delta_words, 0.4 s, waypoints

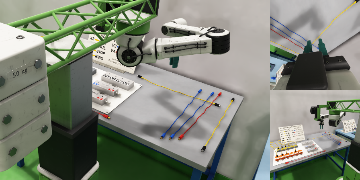R 281 745 1509, 4 100 1, -34 0 94, 26. Base. Camera 1813, 4 53 85, 100 -8 0

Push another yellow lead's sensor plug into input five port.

R right 132 down 65 near 31 tipaway 7 ccw 22 tipright 11 B500500500
